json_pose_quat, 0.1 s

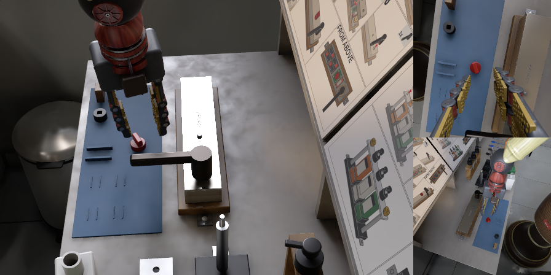R 525 -146 76, 13 14 -98, 92 -38 7, 42. Camera 219 -725 707, 42 56 -72, 79 -62 -2
{"arm": {"position": [0.525, -0.146, 0.076], "rotation": [0.022, -0.826, -0.555, -0.094], "gripper": 0.042}}

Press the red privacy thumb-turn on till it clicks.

{"arm": {"position": [0.523, -0.130, 0.061], "rotation": [0.057, -0.767, -0.634, -0.082]}}
